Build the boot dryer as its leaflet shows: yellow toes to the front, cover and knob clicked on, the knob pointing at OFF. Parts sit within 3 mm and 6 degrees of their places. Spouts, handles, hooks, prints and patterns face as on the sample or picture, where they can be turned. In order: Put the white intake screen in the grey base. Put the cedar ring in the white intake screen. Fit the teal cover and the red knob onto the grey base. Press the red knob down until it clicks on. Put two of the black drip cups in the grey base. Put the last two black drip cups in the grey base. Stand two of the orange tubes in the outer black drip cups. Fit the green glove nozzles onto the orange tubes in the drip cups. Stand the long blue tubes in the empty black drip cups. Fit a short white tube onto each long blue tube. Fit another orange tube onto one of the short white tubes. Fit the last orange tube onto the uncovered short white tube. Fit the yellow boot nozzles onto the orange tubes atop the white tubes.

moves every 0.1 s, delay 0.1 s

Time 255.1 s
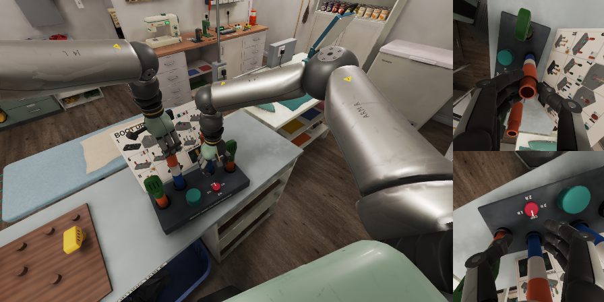C546 R487640364500600500407500464054t500464645i523535647m500536647r477535647e552539341 L449613360503600499429503571024t500521645i523484646m500479647r477484646e418520294

L499510498
L500507498
Lt500496499
Lt500493498i500502499m500506499r500502499
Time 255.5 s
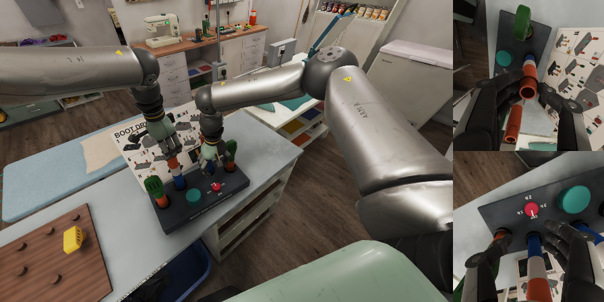C546 R487640364500600500407500464054t500464645i523535647m500536647r477535647e552539341 L449615360503600499429503571024t500522645i523483646m500479646r477484646e418521294

L499506499t500489497i500504499m500508498r500504499
Lt500488496i500504499m500509498r500504499
hold
R500499499 Lt500491497
